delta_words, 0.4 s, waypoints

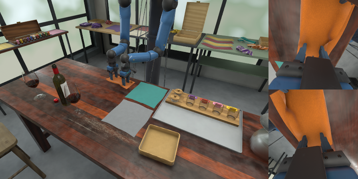R -195 710 1169, 1 100 1, -68 1 -73, 46. L -81 710 1077, -1 100 0, 56 0 83, 45. Base. Camera 724, -1 59 81, 100 1 0

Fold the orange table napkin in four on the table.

R down 1 tipaway 0 close 1 L down 1 tipaway 2 tipright 1 open 1 B500500500
